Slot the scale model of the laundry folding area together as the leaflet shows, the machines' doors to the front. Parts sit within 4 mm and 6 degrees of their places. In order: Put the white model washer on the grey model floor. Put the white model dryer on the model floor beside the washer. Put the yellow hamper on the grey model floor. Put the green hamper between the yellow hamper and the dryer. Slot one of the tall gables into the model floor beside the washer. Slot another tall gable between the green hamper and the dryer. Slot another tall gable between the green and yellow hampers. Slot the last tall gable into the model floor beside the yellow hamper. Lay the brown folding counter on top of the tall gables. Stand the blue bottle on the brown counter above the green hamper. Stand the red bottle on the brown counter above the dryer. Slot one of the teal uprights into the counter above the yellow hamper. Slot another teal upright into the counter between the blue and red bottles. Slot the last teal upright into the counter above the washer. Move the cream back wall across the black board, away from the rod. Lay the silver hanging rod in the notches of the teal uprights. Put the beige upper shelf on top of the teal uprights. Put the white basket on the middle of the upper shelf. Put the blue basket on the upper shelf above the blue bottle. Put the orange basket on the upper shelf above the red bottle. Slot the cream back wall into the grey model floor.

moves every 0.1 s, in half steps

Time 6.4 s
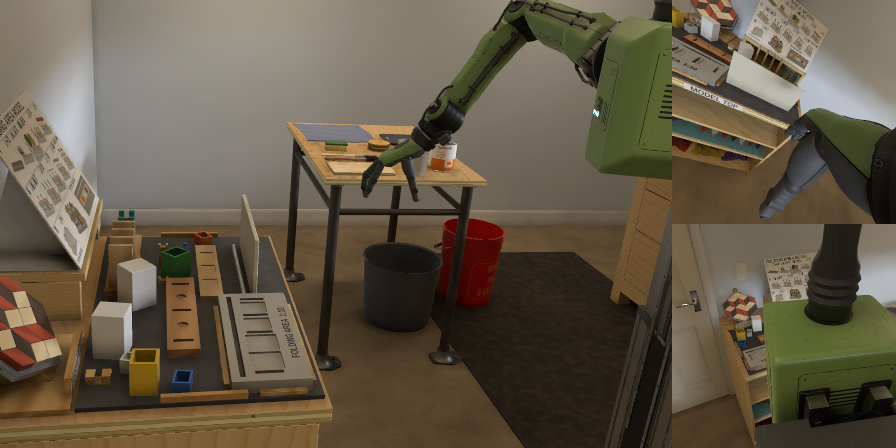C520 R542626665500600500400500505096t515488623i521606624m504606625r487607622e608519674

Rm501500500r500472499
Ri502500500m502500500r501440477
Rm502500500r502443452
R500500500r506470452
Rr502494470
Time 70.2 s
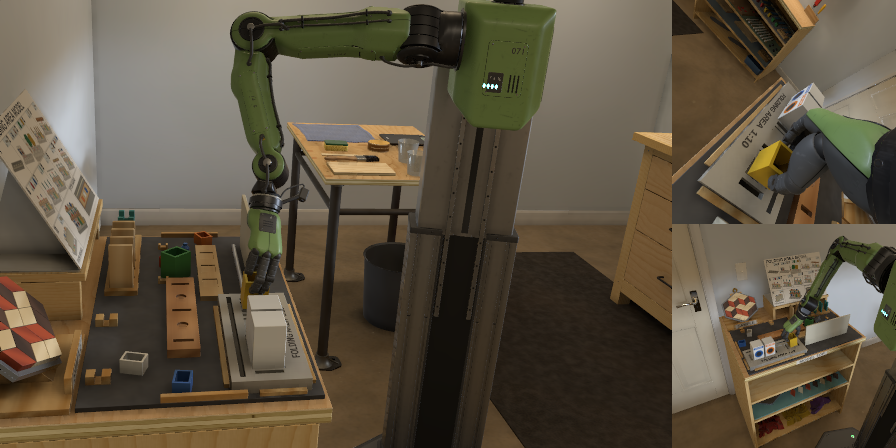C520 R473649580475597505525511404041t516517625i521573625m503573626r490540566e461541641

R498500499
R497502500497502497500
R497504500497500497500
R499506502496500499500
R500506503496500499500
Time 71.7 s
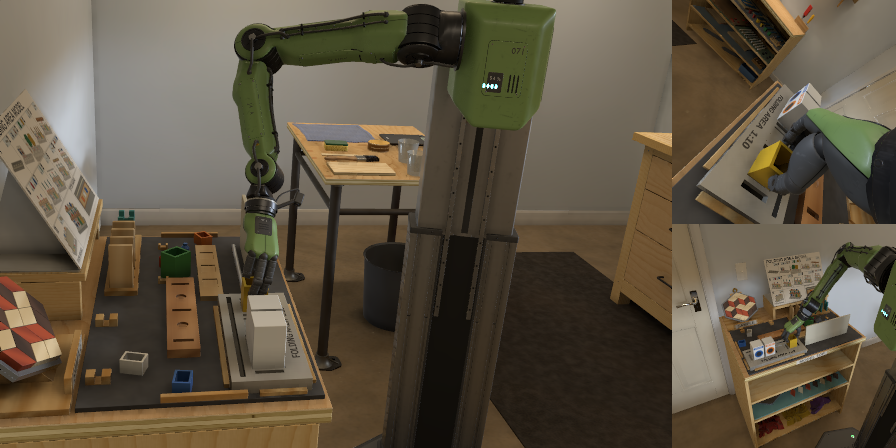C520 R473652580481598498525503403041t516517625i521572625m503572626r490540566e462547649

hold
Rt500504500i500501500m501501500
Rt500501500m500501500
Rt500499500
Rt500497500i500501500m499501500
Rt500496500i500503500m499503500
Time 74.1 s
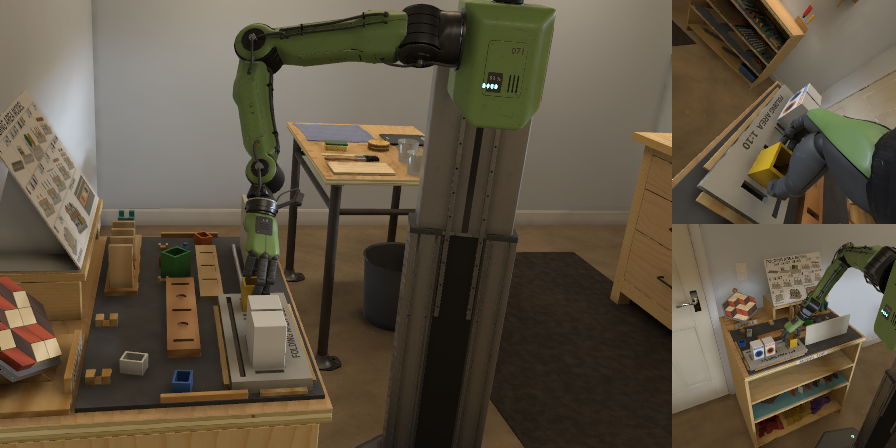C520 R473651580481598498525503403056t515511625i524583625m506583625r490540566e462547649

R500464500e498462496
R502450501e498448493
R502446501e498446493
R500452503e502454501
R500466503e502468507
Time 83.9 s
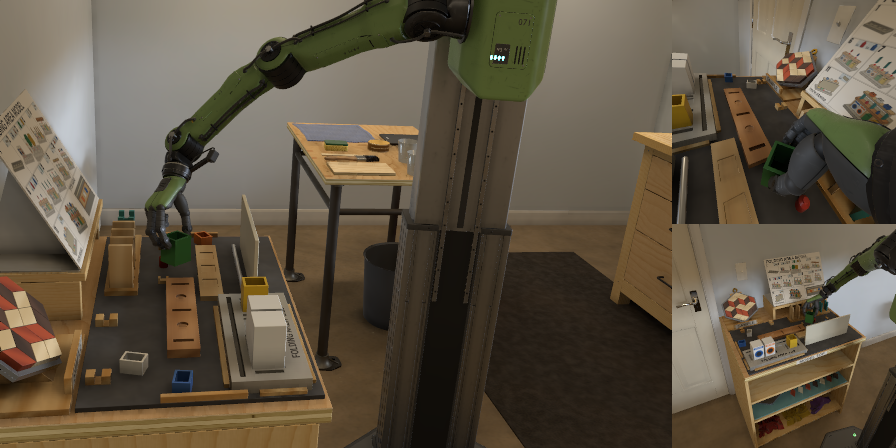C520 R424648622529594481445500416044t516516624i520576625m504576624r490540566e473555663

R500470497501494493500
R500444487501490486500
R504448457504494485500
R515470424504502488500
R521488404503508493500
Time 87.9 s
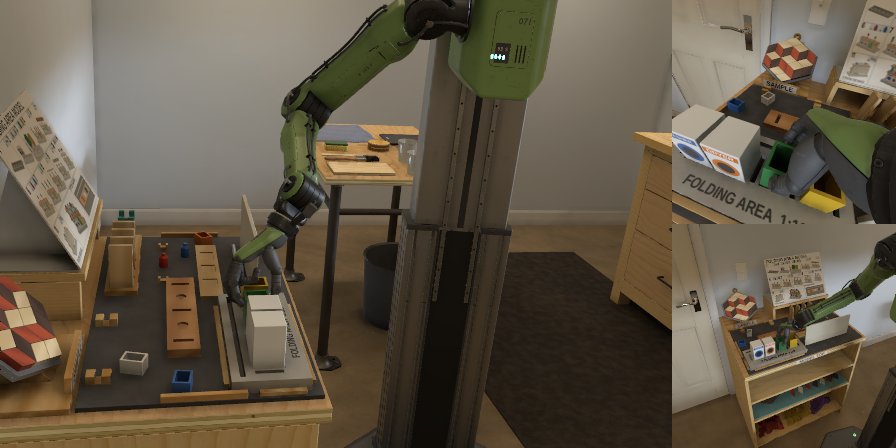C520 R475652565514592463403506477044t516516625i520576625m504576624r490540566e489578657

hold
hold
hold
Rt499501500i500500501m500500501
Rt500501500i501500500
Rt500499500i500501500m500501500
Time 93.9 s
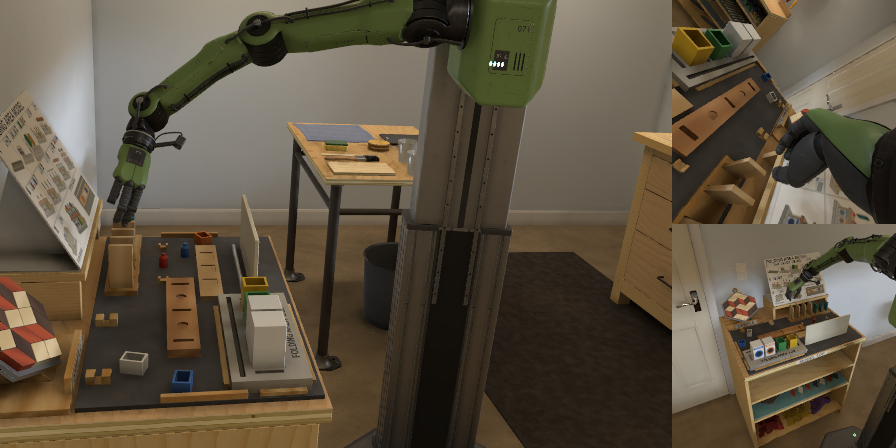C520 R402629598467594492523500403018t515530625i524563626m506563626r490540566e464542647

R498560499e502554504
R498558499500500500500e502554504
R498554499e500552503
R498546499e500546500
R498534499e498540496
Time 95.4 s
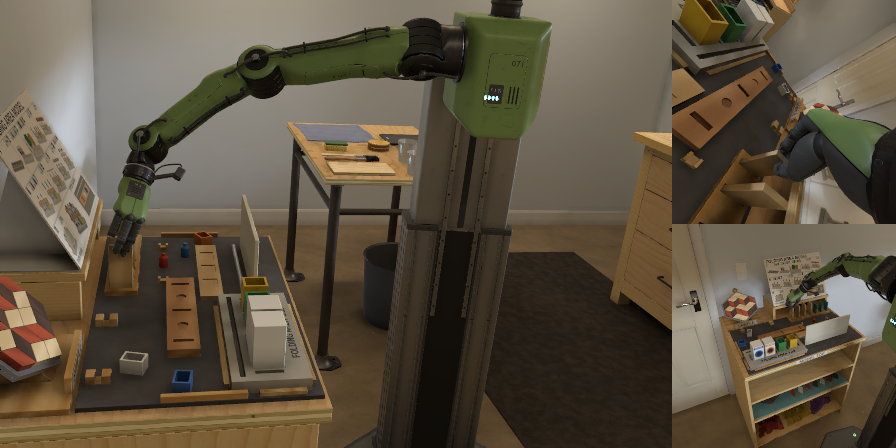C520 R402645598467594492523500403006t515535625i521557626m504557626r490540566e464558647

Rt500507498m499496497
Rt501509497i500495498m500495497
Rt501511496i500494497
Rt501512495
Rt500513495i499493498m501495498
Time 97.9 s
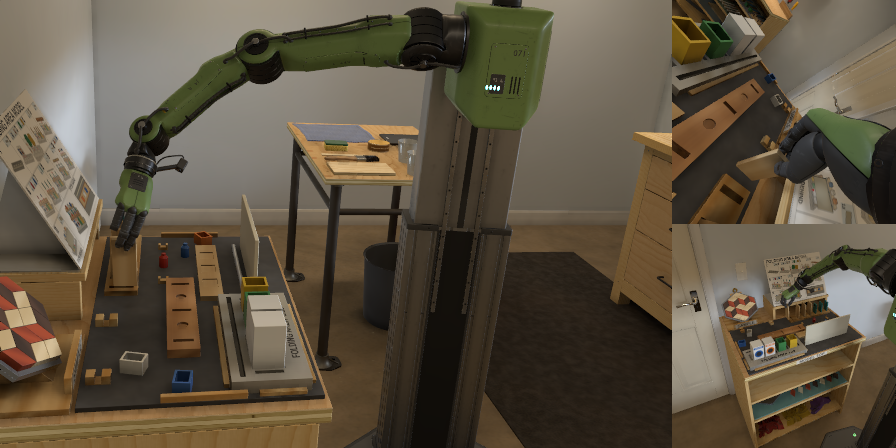C520 R407637586470595491525499403004t515537624i521556626m504556625r490540566e464550644

R551476405499496494500
R554474407499496494500
R557474410498496496500
R560474412498496496500
R563474415
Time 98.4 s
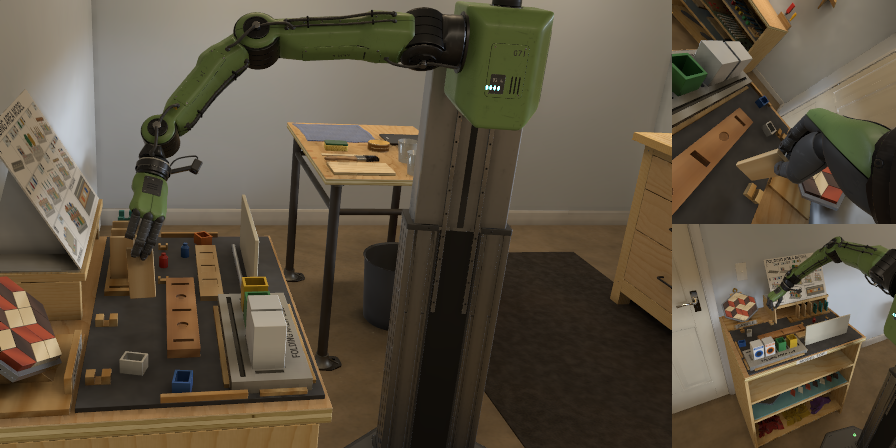C520 R422631563474596490528497404004t515537624i521556626m504556625r490540566e463541634

R566472417498498496500
R571472421497498497500
R576470425
R578470429497498500500
R582470433
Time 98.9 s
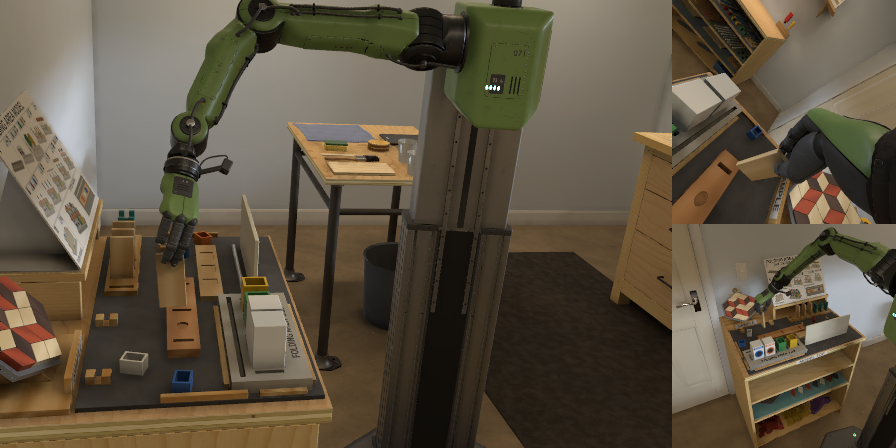C520 R441624544475596488529495404004t515537624i521556626m504556625r490540566e464531623

R584468437497498500500
R588468442497500500500
R591466447494500501500
R593466451
R595464456496498502500
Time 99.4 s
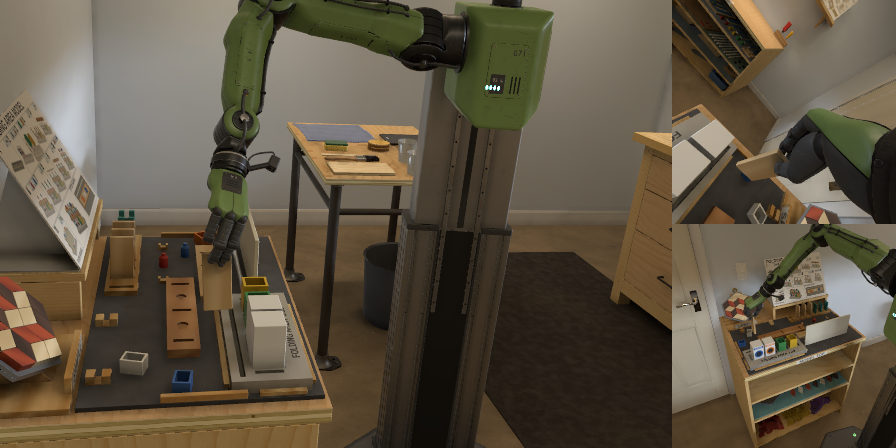C520 R461616531474595485529493405004t515537624i521556626m504556625r490540566e469520612

R598466461496498505500
R599466466496500505500
R597470472496500505500
R571488482501502506500
R540508491505502504500
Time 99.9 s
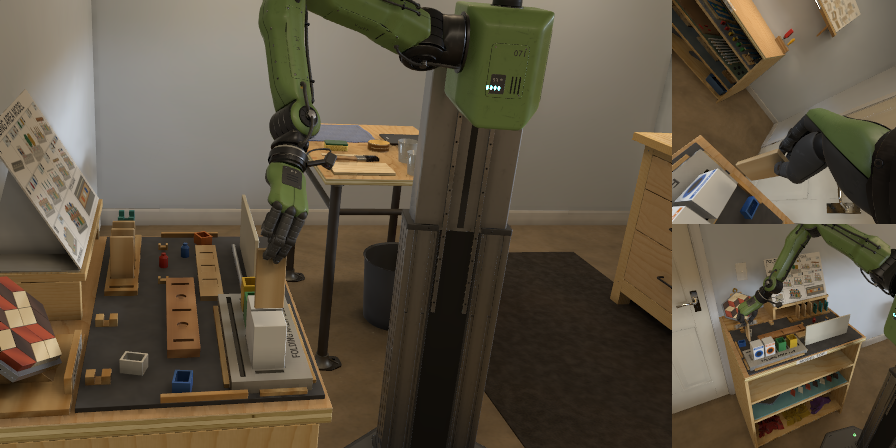C520 R485610522469594484529493404004t515537624i521556626m504556625r490540566e479508597

R514512496
hold
R499500502
hold
hold
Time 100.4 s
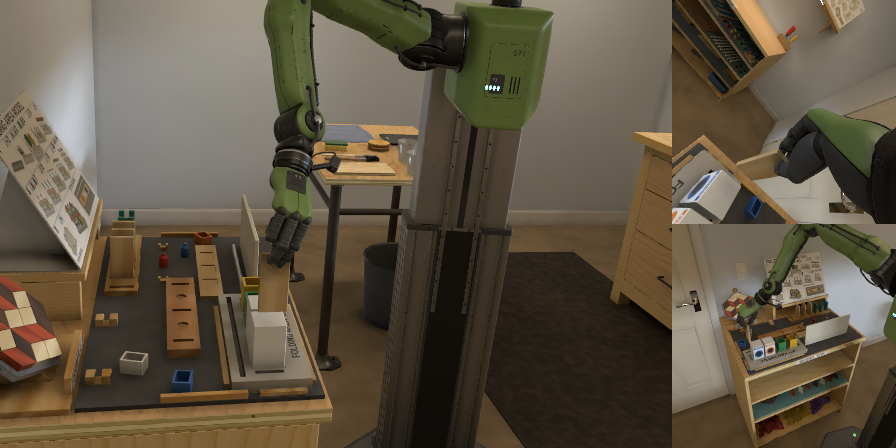C520 R486611522469594486528495404004t515537624i521556626m504556625r490540566e482507593

R501506498e500508500
R501522498e500522500
R500540500e501538498
R500552500e505546494
R500560500e507550488
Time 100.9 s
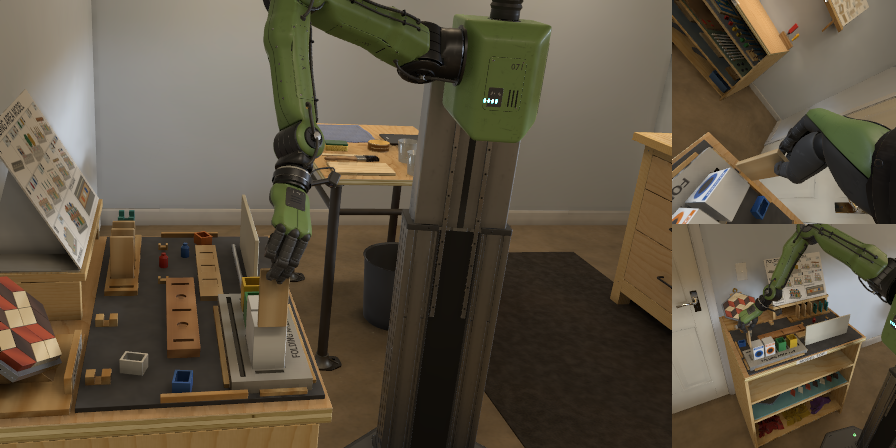C520 R486619522469594486528495404004t515537624i521556626m504556625r490540566e482514593

R500556497e508548491
R501552498e504548495
R500550500e503548497
R500550500e501548498
R500548500e501546498
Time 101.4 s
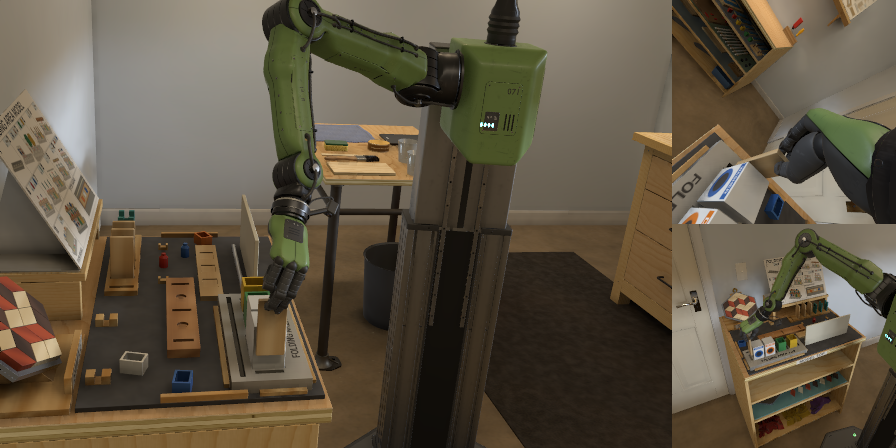C520 R486633522469594487528496404004t515537624i521556626m504556625r490540566e483527592

R501542498e496546505
R500530500e494540511
R500514500e495522506
hold
hold
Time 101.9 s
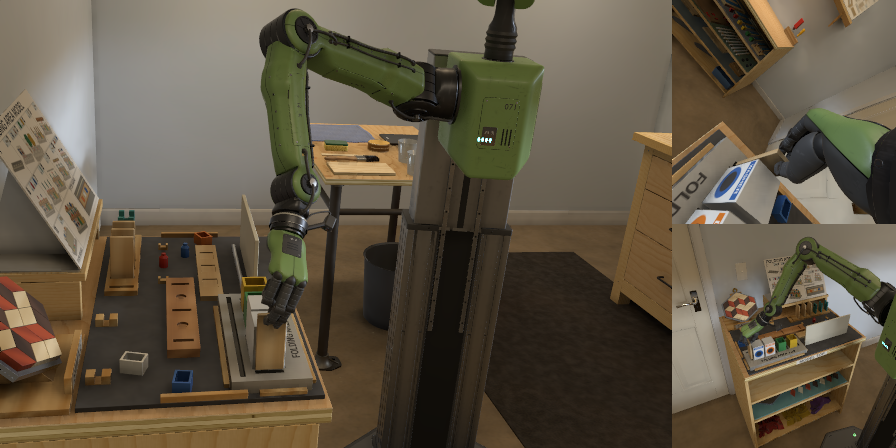C520 R486638522469594485529494404004t515537624i521556626m504556625r490540566e482534594

hold
hold
R500502500
R500508500e500508500
R500514500e500514500
R500516500e500516500
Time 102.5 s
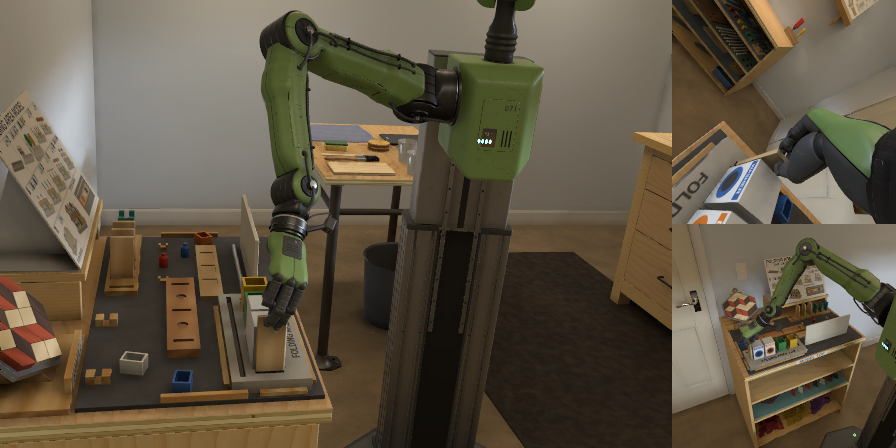C520 R486639522469594485529494404004t515537624i521556626m504556625r490540566e482536594

R500510500
Rt499501501i500499500m500499500
Rt499502501i500498499
R499504502i500496499m500498500
Rt500504500i500494498m500496499
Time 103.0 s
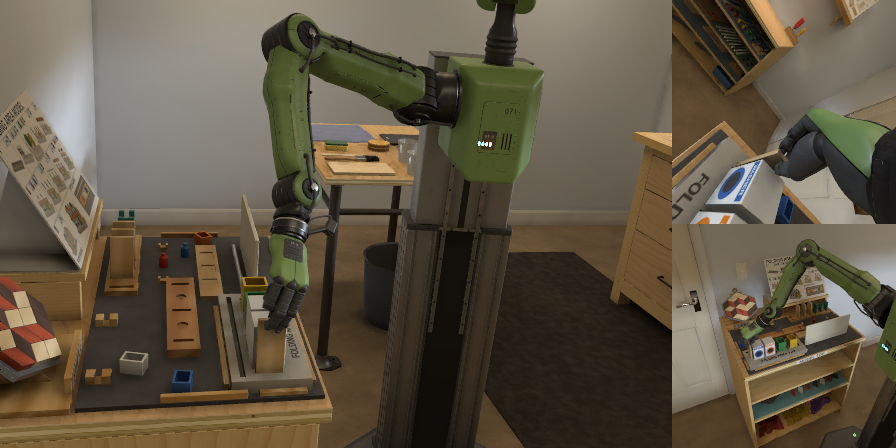C520 R487640522469594485529494404005t513537625i521557626m504557626r490540566e483536593

Ri500496499m500497499
Rt500501500i500499500m500499500
Rt500499500i500501500m500501500
Rt500497499i499502499m500503499
Rt500496499i499503499m500504499
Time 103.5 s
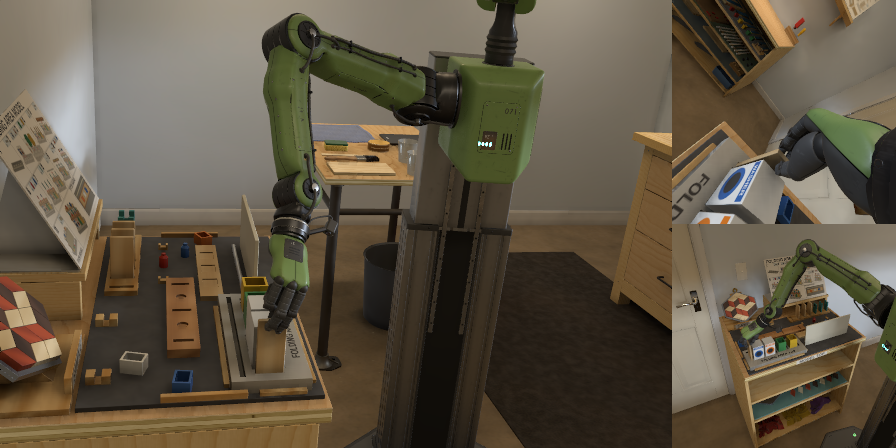C520 R487640522469594485529495404008t513537625i521559626m504560626r490540566e483536593

Rt501493500i499504500m500504500
R496504502500500500500t502489500i501507500m501506500
Rt502488500i502504500m502504499
Rt502488501i502502500m502502499
Rt503490502i502500500
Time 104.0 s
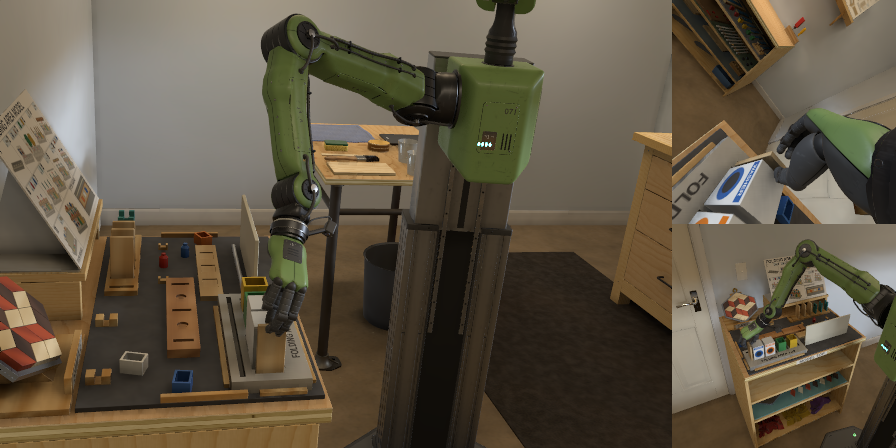C520 R486640521469594485529495404020t513530623i522565626m506565625r490540566e483536593

Rt503491502
Rt504492502
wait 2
R499502504t504493502
R499492504t504494502e496490505
R499476504e496474505
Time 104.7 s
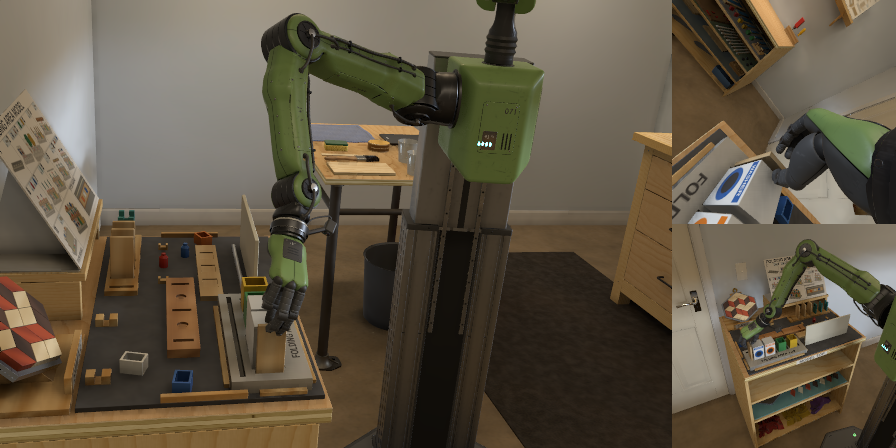C520 R486639521469594485529495404025t515525625i524565626m506565625r490540566e483536593

R499458504t503497501e495460506
R500450503t499504499e496454505
R503456503t498506499e500458500
R502474501t497505499e501472498
hold
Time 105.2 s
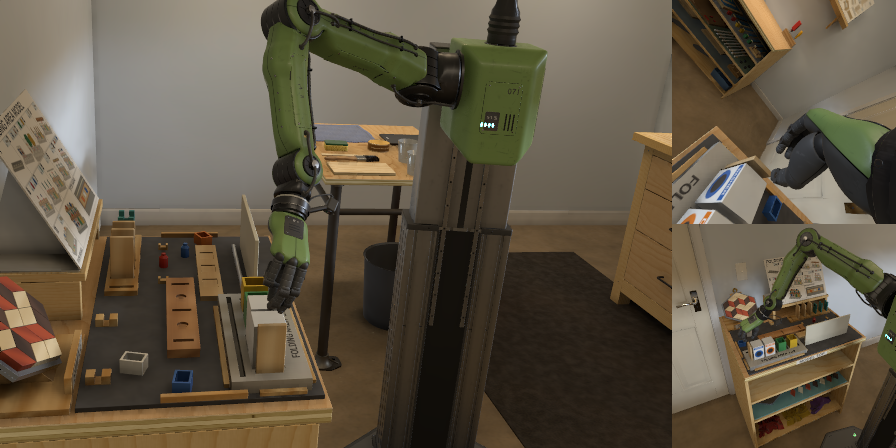C520 R486629522469594485529495404023t516527625i524565626m506565625r490540566e482526593

hold
Rt500501500
hold
hold
B500500496
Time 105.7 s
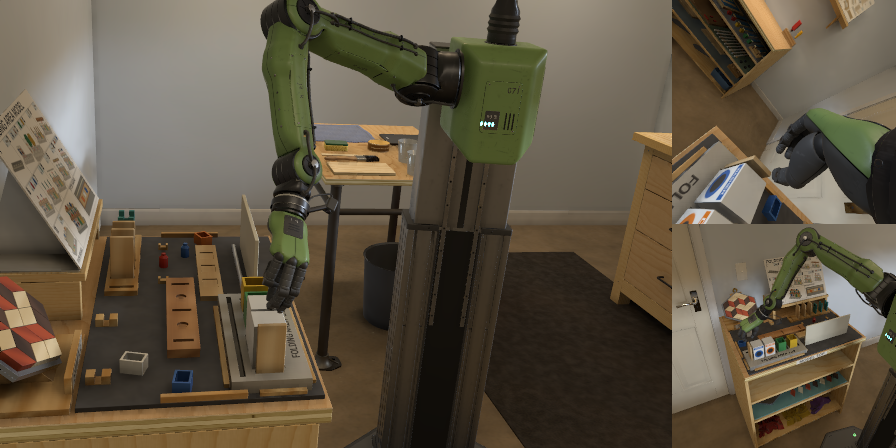C520 R486630522469594485529495404022t515528625i524565626m506565625r490540566e482526593

B500500483
B500500465
R497500503 B500500448
R496498505 B500500437
R496498505 B500500431
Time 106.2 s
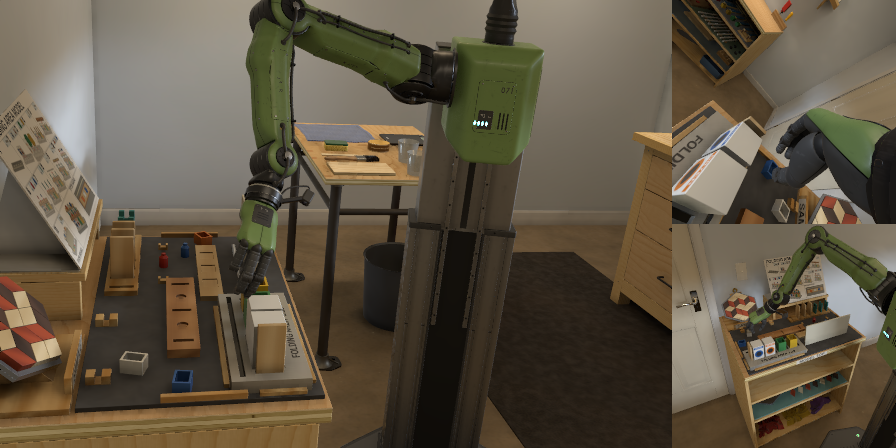C520 R469630537467594490516495401022t515529625i524565626m506565625r490540566e474526608

B500500432
B500500439
B500500452
R503500497 B501500469
R504500495
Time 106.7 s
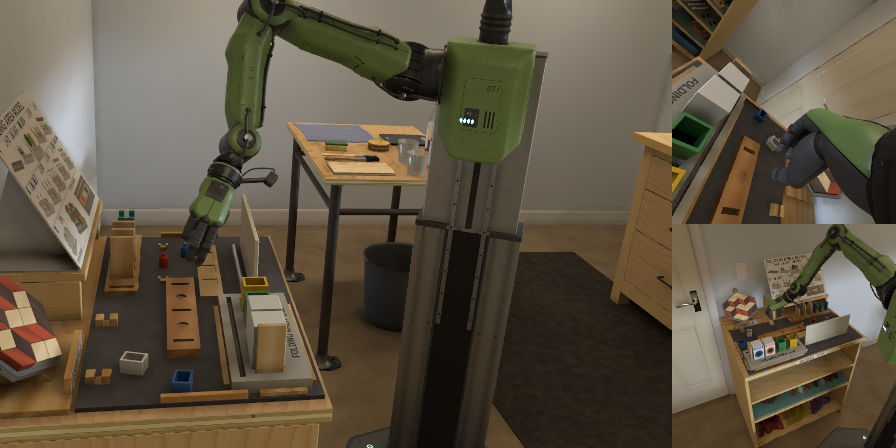C520 R446629563466594496496494400022t515529625i524565626m506565625r490540566e466526632

B506500509
R504500495 B513500525
B517501531
R500504490 B512500521
R500502497
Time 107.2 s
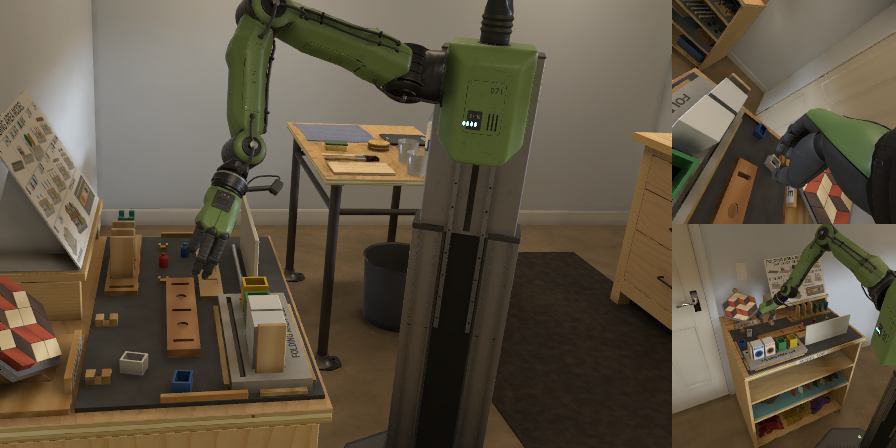C520 R453630547466594494503495400022t515529625i524565626m506565625r490540566e467526618

hold
hold
hold
hold
hold
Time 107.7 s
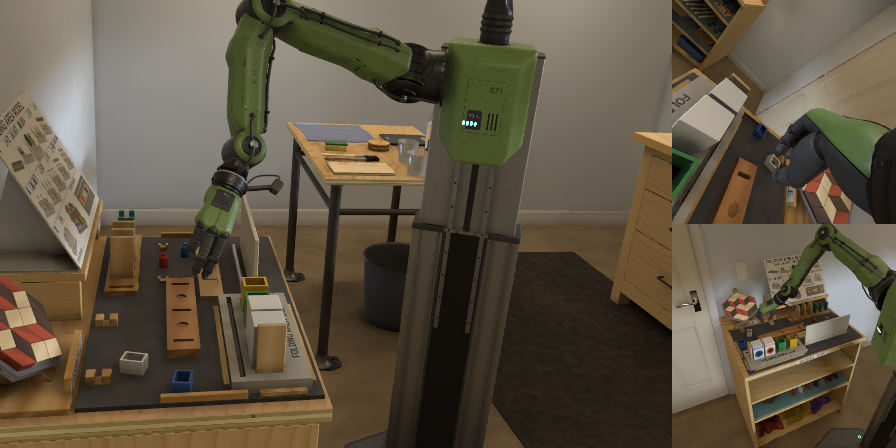C520 R452629549466594494503494400022t515529625i524565626m506565625r490540566e467526618

hold
hold
hold
hold
R472502509501498496500t500502500i500499500
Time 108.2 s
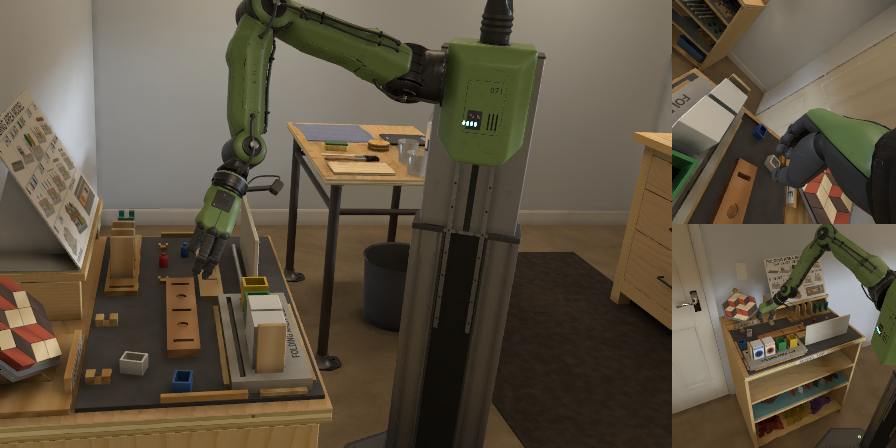C520 R452629548466594494503495400022t515529625i524565626m506565625r490540566e467526618

R444504522503494493500t500506498i500497499m500498499r500500499
R419506537504492488500t500501500i500498500m500498500
R410508548503490487500
R409506555503490487500
R414504559502490488500
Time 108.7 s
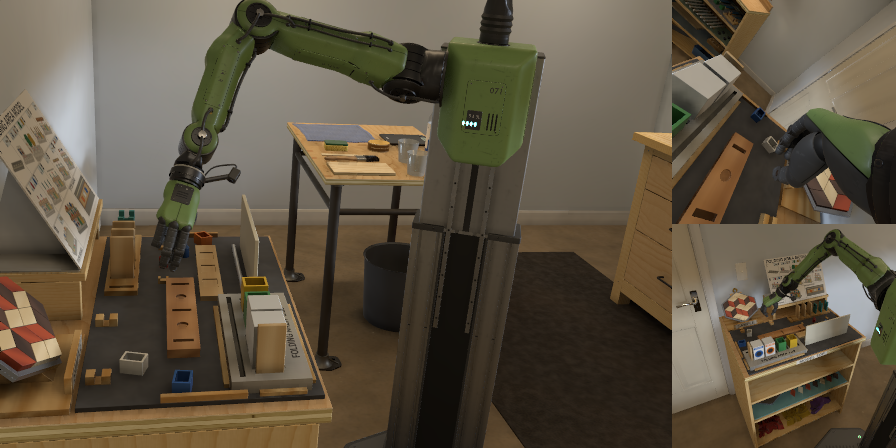C520 R434631558476597494510497401018t515530625i524563626m506564625r490540566e460534633

R422504565503490490500
R427504572502492491500r500500501
R430506577503492493500
R434504583502492494500
R441504586504492495500
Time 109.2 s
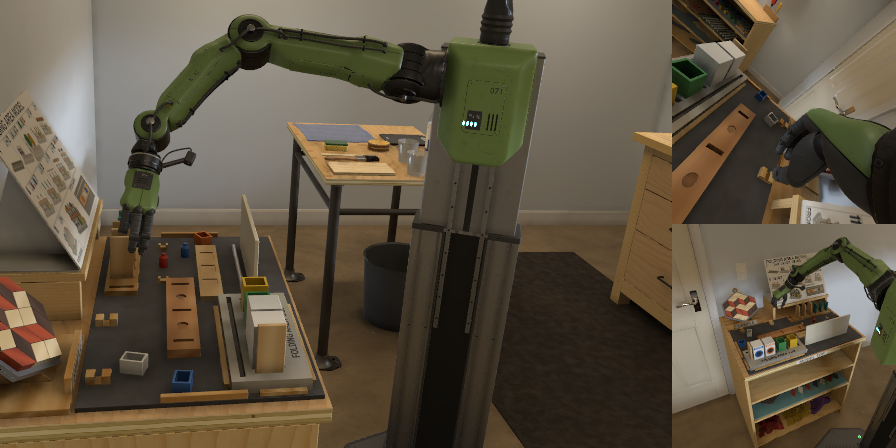C520 R415632576484599494517497402018t515530625i524563626m506563625r490540566e458543644

R447502588503494497500
R450502591503494497500
R455502595503494500500
R460506594
R467510589503498503500
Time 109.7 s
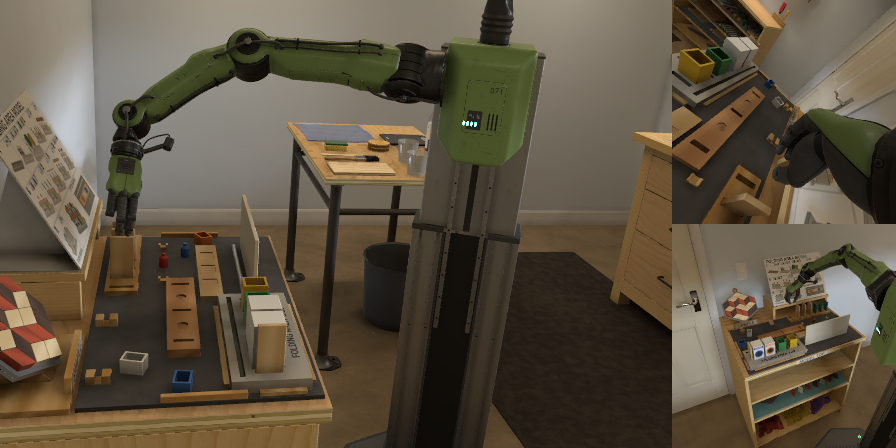C520 R403633598486599495523498403018t515530625i524563626m506563625r490540566e457551652

R479516565502500504500
R490520535503500505500
R497514513502500504500
hold
hold
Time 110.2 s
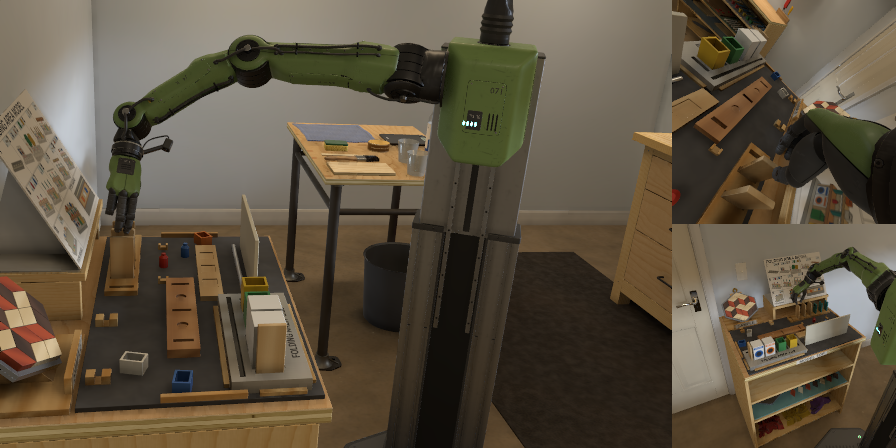C520 R399636610483599496523500403018t515530625i524563626m506563625r490540566e457554656

hold
R500502500
R501510498e500510500
R501526498e500526500
R500536500e500538500
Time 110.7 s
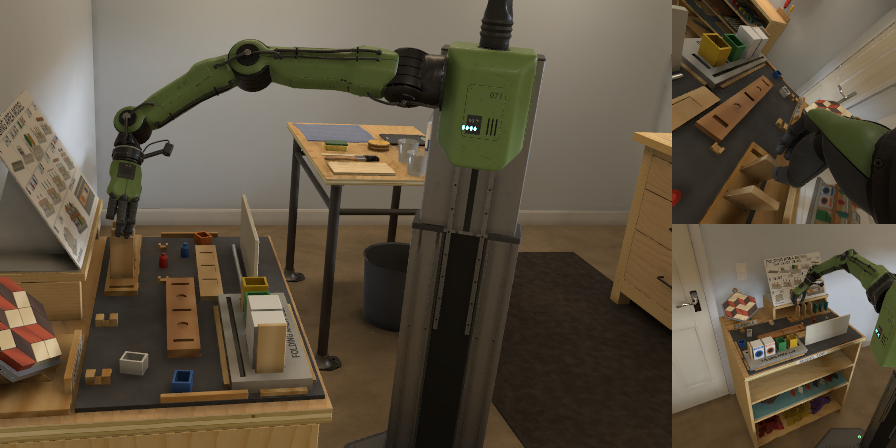C520 R400640609483599496523500403018t515530625i524563626m506563625r490540566e457556656

R498536499e500538500
R498526499e500526500
Re500510500
hold
hold
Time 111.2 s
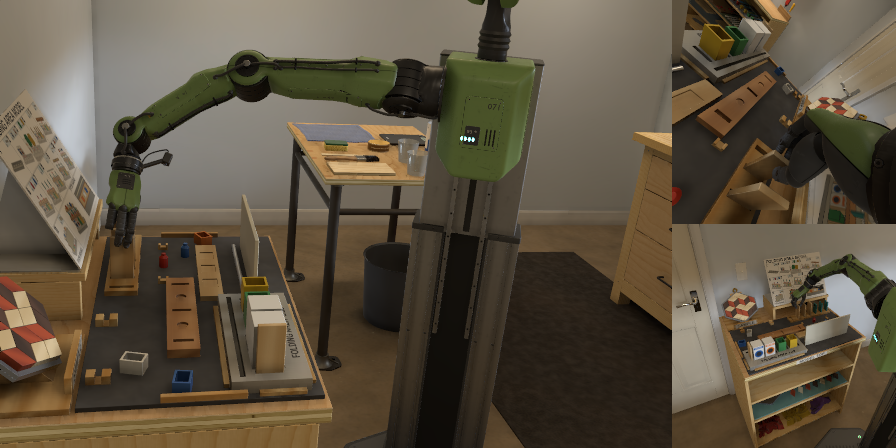C520 R399644609483598496523500403018t515530625i524563626m506563625r490540566e457562656

hold
hold
Rt501508500i497492500m498492500
hold
hold
Rt500504500
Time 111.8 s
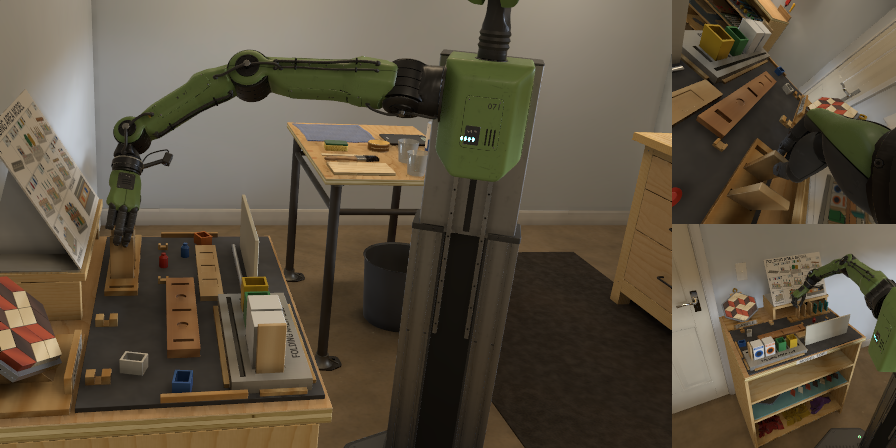C520 R399644609483598496523500403007t516535625i521557626m504557626r490540566e457562656

Rt500506499i500497499m500497500
Rt500508497i500496498m500496499
Rt500509496i500495497
Rt500511495i500494497m500495497
Rt500512495i500493497
